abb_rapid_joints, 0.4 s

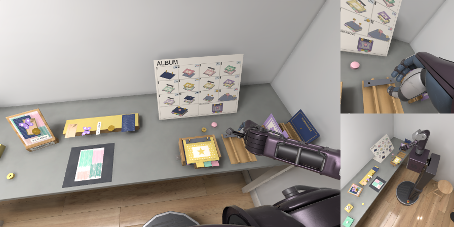R joints -7 71 -34 116 3 -63 112, 380 -381 971, 20 3 -98, 67 -74 11, 17, tips 13 25 104, 20 55 105, 5 55 105, -8 34 54, -18 33 49. Torso joints 863. Base. Camera 121 -22 1575, 57 -14 -81, -24 -97 0
MoveAbsJ [-6.8,71.4,-33.9,116.1,2.6,-63.3,112.5], vmax, fine, tool0;
g_MoveTo 17.3;
Set_thumb [12.7,25.3,104.0];
Set_index [19.8,55.5,104.6];
Set_middle [5.5,54.9,104.6];
Set_ring [-8.2,33.8,54.3];
Set_little [-17.8,33.0,48.9];
Set_torso [863.2];
Set_base [0.0,0.0,0.0];

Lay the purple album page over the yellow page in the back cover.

MoveAbsJ [-18.1,82.7,-25.3,111.5,11.3,-62.6,137.7], vmax, fine, tool0;
g_MoveTo 13.2;
Set_thumb [12.7,26.6,103.5];
Set_index [19.4,54.4,105.4];
Set_middle [5.5,53.4,105.3];
Set_ring [-8.2,33.8,53.9];
Set_little [-17.2,32.6,49.2];
